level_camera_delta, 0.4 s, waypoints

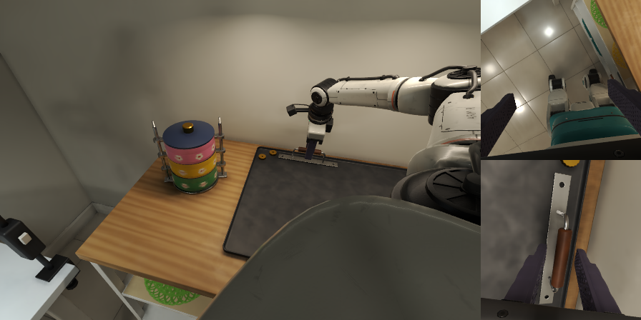R 248 501 665, 7 96 27, 25 -28 93, 40. L -250 83 20, 0 100 0, 61 0 79, 128. Base. Head -53 39. Camera 552, 0 63 77, 100 0 0

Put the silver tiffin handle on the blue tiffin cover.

R500500501500499500460 L500500500 B500500500
